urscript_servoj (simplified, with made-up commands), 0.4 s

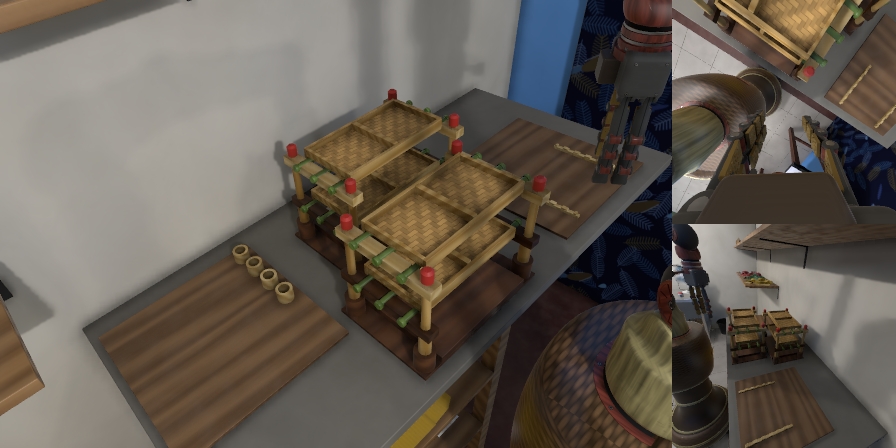R joints 39 -34 27 122 0 63 -74, 251 -177 343, 1 0 -100, 57 -82 1, 60. Torso joints 242. Base. Camera 25 516 811, 60 -44 -67, -66 -74 -10
servoj([0.6801, -0.5896, 0.4791, 2.1376, 0.0032, 1.1056, -1.2935])
rq_move(140)
set_torso([0.242])
set_base([0.000, 0.000, 0.0000])

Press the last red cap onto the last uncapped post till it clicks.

servoj([0.6895, -0.5887, 0.4775, 2.1383, 0.0038, 1.1157, -1.3022])
